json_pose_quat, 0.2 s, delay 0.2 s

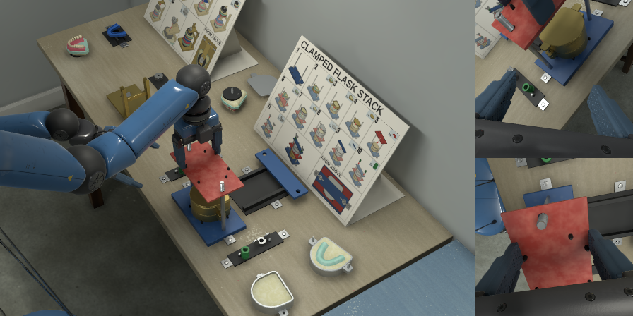R 585 39 992, 0 0 -100, 99 16 0, 86. L 463 90 958, 73 -24 -64, -64 -59 -50, 94. Base. Camera 236 -1084 2174, 26 65 -71, 92 -38 -1
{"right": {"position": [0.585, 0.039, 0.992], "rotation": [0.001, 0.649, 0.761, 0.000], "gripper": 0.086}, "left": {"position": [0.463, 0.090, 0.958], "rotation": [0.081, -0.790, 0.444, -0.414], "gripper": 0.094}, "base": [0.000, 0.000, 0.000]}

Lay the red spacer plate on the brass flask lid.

{"right": {"position": [0.585, 0.039, 0.972], "rotation": [0.002, 0.649, 0.761, -0.001], "gripper": 0.075}}
